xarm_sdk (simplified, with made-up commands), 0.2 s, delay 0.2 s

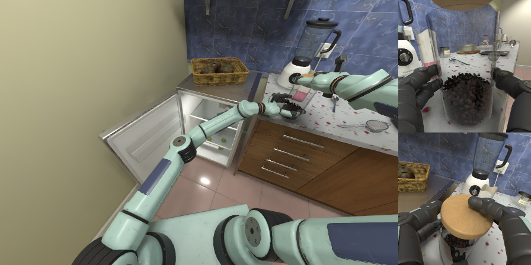R 533 -598 1066, 88 -36 -31, -34 -93 12, 68, tips 0 -52 176, 15 15 173, -15 62 178. L 542 -597 920, 0 -100 0, -100 0 0, 92, tips 0 60 176, 15 -54 178, -15 -54 178. Camera 49 -13 1333, 67 -11 -73, -16 -99 0
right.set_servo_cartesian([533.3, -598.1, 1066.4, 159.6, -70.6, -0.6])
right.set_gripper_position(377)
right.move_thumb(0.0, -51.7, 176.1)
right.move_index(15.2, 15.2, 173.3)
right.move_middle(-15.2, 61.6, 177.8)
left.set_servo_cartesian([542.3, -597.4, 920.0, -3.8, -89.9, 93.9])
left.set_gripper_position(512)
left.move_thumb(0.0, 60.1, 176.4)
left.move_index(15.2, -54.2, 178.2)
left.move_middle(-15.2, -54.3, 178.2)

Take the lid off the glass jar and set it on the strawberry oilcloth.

right.set_servo_cartesian([531.0, -605.4, 1067.8, 159.5, -70.7, 1.0])
right.set_gripper_position(295)
right.move_thumb(0.0, -29.7, 173.1)
right.move_index(15.2, 15.1, 173.3)
right.move_middle(-15.2, 28.6, 174.8)
left.set_servo_cartesian([542.2, -597.6, 920.2, 4.4, -89.9, 85.6])
left.set_gripper_position(431)
left.move_thumb(0.0, 46.6, 175.9)
left.move_index(15.2, -42.7, 177.2)
left.move_middle(-15.2, -42.8, 177.2)
